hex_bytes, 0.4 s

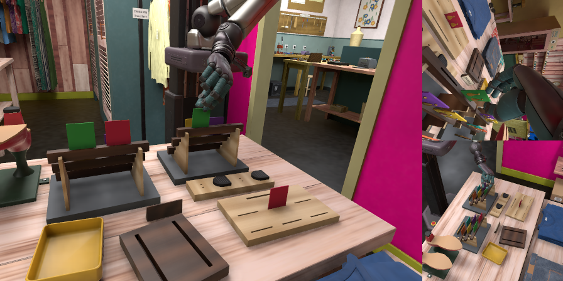R -11 157 648, -57 76 -31, 39 -8 -92, 14, tips 15 33 125, 24 61 125, 7 62 125, -10 40 66, -22 39 59. Base. Camera 355, 2 36 93, 100 -6 0

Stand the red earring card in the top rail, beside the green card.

7C68017C3800800800DAC800800800800800800800800800800800800800800800800800800
